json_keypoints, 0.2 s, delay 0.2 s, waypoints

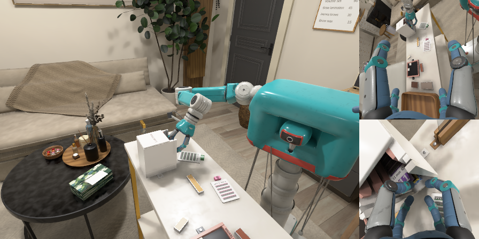R 465 -356 79, 53 -18 -83, -79 26 -56, 32, tips 0 -21 122, 24 0 123, 0 24 123, -24 0 123. L 388 195 349, 16 -77 -61, -98 -17 -5, 126, tips 0 73 123, 73 0 123, 0 -73 123, -73 0 123. Base. Camera 964 146 599, -64 -60 -48, -69 72 1
{"right": {"points": [400.9, -335.3, 178.7, 485.1, -363.3, 93.8, 444.3, -349.7, 64.7], "thumb": [0.0, -21.2, 122.0], "index": [24.2, 0.0, 123.3], "middle": [0.0, 24.1, 123.3], "ring": [-24.1, 0.0, 123.3]}, "left": {"points": [368.1, 287.6, 422.6, 316.0, 182.3, 345.7, 459.8, 207.2, 352.8], "thumb": [0.0, 72.7, 123.1], "index": [72.8, 0.0, 123.1], "middle": [0.0, -72.8, 123.1], "ring": [-72.8, 0.0, 123.1]}, "base": [0.0, 0.0, 0.000]}

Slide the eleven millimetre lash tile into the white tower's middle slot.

{"right": {"points": [398.7, -334.2, 179.5, 485.5, -363.1, 96.5, 439.4, -347.8, 63.6], "thumb": [0.0, -27.7, 124.2], "index": [24.5, 0.0, 123.3], "middle": [0.0, 24.0, 123.3], "ring": [-24.0, 0.0, 123.3]}, "left": {"points": [368.9, 287.5, 422.4, 316.8, 182.2, 345.4, 460.5, 207.1, 352.6]}, "base": [-0.5, 0.0, 0.000]}
